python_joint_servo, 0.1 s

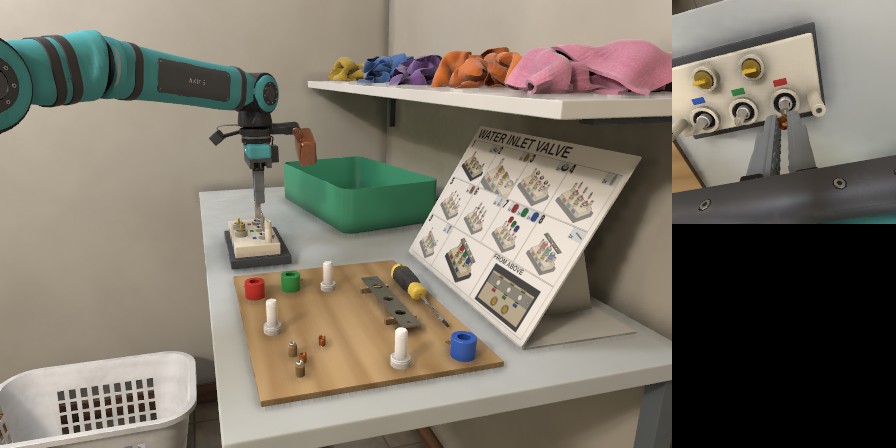R joints -25 23 75 0 82 44, 812 351 109, 0 0 -100, 32 95 0, 9. Camera 323 -680 376, 54 80 -28, 83 -56 -1
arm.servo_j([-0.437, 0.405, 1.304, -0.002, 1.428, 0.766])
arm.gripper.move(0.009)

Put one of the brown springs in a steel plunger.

arm.servo_j([-0.439, 0.407, 1.304, -0.001, 1.424, 0.768])
arm.gripper.move(0.007)
